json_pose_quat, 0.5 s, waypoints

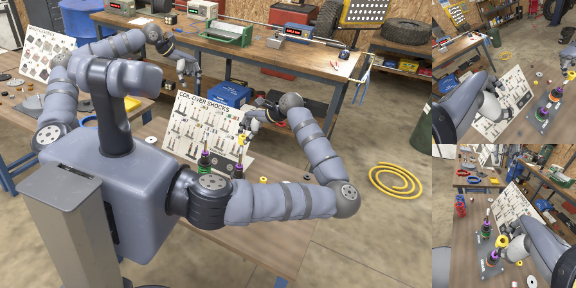R 470 -180 1080, -27 26 -93, 70 72 0, 14, tips 15 27 124, 15 67 125, 6 45 62, -10 43 56, -22 42 51. L 581 81 1182, -20 -35 -92, -86 50 -1, 28, tips 15 -17 124, 15 -77 125, 6 -43 74, -10 -40 66, -21 -39 59. Base. Camera -372 -400 1687, 75 29 -60, 39 -92 5
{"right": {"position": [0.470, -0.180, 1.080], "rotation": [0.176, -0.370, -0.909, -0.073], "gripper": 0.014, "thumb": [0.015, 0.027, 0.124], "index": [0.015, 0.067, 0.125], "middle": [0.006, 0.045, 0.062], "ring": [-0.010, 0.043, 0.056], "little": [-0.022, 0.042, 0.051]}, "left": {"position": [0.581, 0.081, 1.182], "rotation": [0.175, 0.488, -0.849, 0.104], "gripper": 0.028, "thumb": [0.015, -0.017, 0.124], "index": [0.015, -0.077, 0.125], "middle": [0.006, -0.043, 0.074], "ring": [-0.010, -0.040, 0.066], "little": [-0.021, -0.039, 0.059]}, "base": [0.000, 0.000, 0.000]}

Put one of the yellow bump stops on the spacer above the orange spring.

{"right": {"position": [0.469, -0.180, 1.034], "rotation": [0.170, -0.370, -0.910, -0.072], "gripper": 0.000, "thumb": [0.016, 0.039, 0.121], "index": [0.017, 0.054, 0.122], "middle": [0.007, 0.045, 0.062], "ring": [-0.010, 0.042, 0.056]}, "left": {"gripper": 0.029, "thumb": [0.015, -0.016, 0.124], "middle": [0.006, -0.044, 0.073]}}
